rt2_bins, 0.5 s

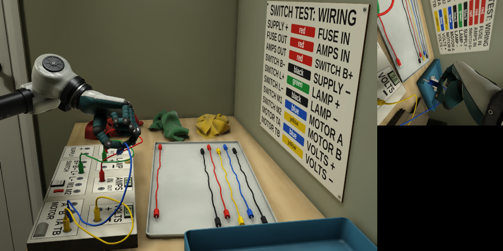R 444 -584 199, -1 -65 -76, 98 -14 11, 0, tips 17 36 107, 19 52 108, 7 44 65, -10 42 58, -21 41 53. Base. Camera 149 -1304 503, 50 80 -31, 85 -53 0

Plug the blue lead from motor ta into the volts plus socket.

0 134 125 124 129 129 128 255 128 128 128 128 128 128 128 128 128 128 128 128 128 128 128 120 131 128
